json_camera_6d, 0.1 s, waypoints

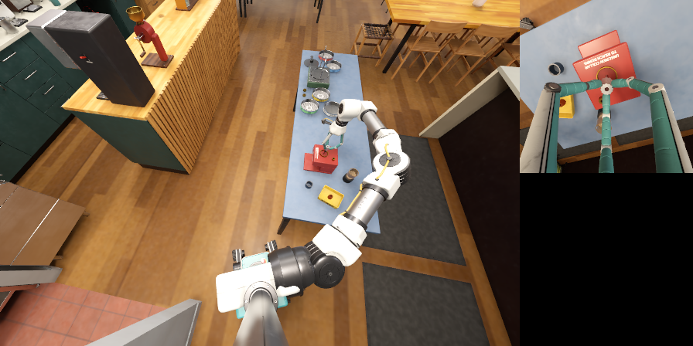R 407 -157 1073, 0 47 88, 87 -43 23, 20, tips 0 -16 199, 14 8 199, -14 8 199. Base. Camera 1086, 0 -46 -89
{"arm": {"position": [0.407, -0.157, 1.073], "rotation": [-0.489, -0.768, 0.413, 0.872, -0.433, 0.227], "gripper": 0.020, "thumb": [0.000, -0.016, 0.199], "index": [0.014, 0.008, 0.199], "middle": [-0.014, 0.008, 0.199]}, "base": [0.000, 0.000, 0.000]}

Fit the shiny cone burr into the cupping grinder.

{"arm": {"position": [0.407, -0.156, 1.080], "rotation": [-0.490, -0.772, 0.405, 0.872, -0.436, 0.223], "gripper": 0.005, "thumb": [0.000, -0.009, 0.197], "index": [0.003, 0.003, 0.196], "middle": [-0.003, 0.002, 0.196]}, "base": [0.000, 0.000, 0.000]}
